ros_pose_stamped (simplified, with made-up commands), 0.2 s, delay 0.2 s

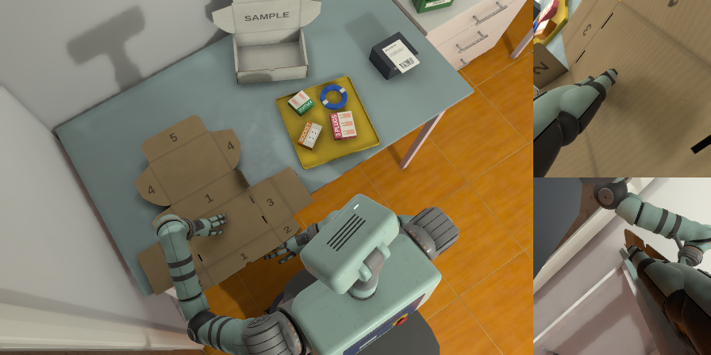R 280 51 757, 14 46 -88, 25 84 48, 23, tips 47 87 62, 22 121 82, 5 126 89. L 462 240 790, 0 18 -98, -8 98 18, 25, tips 46 -87 63, 23 -120 81, 3 -129 85. Base. Camera 46 227 2256, 30 -17 -94, -55 -84 -2
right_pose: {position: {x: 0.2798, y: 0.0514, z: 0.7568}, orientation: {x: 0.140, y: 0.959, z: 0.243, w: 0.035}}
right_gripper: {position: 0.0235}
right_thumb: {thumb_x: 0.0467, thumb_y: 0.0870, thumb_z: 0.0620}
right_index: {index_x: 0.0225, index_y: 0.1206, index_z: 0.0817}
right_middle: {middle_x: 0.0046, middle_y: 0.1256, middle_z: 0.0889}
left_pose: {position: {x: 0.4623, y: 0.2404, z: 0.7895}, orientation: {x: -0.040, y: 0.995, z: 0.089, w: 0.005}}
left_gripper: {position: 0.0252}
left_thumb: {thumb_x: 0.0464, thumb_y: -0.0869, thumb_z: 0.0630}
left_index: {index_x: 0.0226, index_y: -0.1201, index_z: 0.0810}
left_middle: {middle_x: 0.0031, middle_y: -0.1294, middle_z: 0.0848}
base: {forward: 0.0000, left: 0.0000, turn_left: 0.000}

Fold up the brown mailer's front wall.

right_pose: {position: {x: 0.3117, y: 0.0454, z: 0.7920}, orientation: {x: 0.142, y: 0.972, z: 0.184, w: 0.026}}
right_gripper: {position: 0.0260}
right_thumb: {thumb_x: 0.0473, thumb_y: 0.0869, thumb_z: 0.0627}
right_index: {index_x: 0.0225, index_y: 0.1207, index_z: 0.0818}
right_middle: {middle_x: 0.0028, middle_y: 0.1310, middle_z: 0.0834}
left_pose: {position: {x: 0.4612, y: 0.2454, z: 0.7778}, orientation: {x: -0.035, y: 0.991, z: 0.129, w: -0.004}}
left_gripper: {position: 0.0097}
left_thumb: {thumb_x: 0.0462, thumb_y: -0.0867, thumb_z: 0.0631}
left_index: {index_x: 0.0231, index_y: -0.1208, index_z: 0.0811}
left_middle: {middle_x: 0.0072, middle_y: -0.1001, middle_z: 0.1062}
